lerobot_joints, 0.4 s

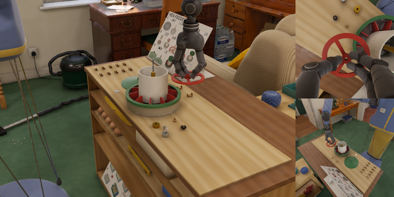R joints 105 51 -121 104 -69 4 20, 744 -386 183, 2 0 -100, -52 86 -1, 12, tips 0 -17 176, 15 20 178, -15 15 178. Torso joints 784. Base. Camera 66 -1439 706, 38 81 -46, 90 -43 -1
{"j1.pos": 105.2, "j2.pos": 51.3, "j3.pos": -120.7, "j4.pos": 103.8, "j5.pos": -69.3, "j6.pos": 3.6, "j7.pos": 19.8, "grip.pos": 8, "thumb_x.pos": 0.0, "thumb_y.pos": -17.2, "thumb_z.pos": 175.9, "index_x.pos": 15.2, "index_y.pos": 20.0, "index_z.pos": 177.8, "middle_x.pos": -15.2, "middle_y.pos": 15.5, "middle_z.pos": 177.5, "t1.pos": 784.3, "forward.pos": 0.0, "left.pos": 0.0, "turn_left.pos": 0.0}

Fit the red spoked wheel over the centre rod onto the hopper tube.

{"j1.pos": 109.9, "j2.pos": 49.7, "j3.pos": -117.6, "j4.pos": 113.0, "j5.pos": -74.0, "j6.pos": 6.6, "j7.pos": 30.2, "grip.pos": 0, "thumb_x.pos": 0.0, "thumb_y.pos": -6.3, "thumb_z.pos": 171.5, "index_x.pos": 15.2, "index_y.pos": 11.3, "index_z.pos": 175.0, "middle_x.pos": -15.2, "middle_y.pos": 8.9, "middle_z.pos": 174.6, "t1.pos": 783.2, "forward.pos": -0.1, "left.pos": 0.0, "turn_left.pos": 0.0}
